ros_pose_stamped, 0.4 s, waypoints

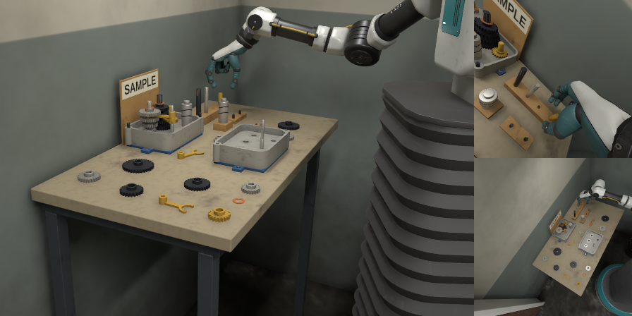R 506 -593 903, 0 1 -100, 98 -18 0, 41, tips 15 19 124, 24 75 126, 7 76 125, -10 40 66, -21 39 60. Base. Camera 461 963 1261, 0 -93 -36, -100 -1 4
pose: {position: {x: 0.5055, y: -0.5927, z: 0.9027}, orientation: {x: -0.767, y: -0.641, z: -0.004, w: 0.003}}
gripper: {position: 0.0415}
thumb: {thumb_x: 0.0155, thumb_y: 0.0189, thumb_z: 0.1244}
index: {index_x: 0.0236, index_y: 0.0752, index_z: 0.1256}
middle: {middle_x: 0.0067, middle_y: 0.0756, middle_z: 0.1253}
ring: {ring_x: -0.0096, ring_y: 0.0403, ring_z: 0.0656}
little: {little_x: -0.0213, little_y: 0.0393, little_z: 0.0596}
base: {forward: 0.0000, left: 0.0000, turn_left: 0.000}

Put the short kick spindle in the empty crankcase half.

pose: {position: {x: 0.5166, y: -0.6346, z: 0.8851}, orientation: {x: -0.779, y: -0.626, z: 0.000, w: 0.000}}
gripper: {position: 0.0414}
thumb: {thumb_x: 0.0157, thumb_y: 0.0196, thumb_z: 0.1244}
index: {index_x: 0.0233, index_y: 0.0755, index_z: 0.1252}
middle: {middle_x: 0.0072, middle_y: 0.0762, middle_z: 0.1257}
ring: {ring_x: -0.0097, ring_y: 0.0405, ring_z: 0.0648}
little: {little_x: -0.0209, little_y: 0.0388, little_z: 0.0589}
base: {forward: -0.0002, left: 0.0007, turn_left: 0.000}
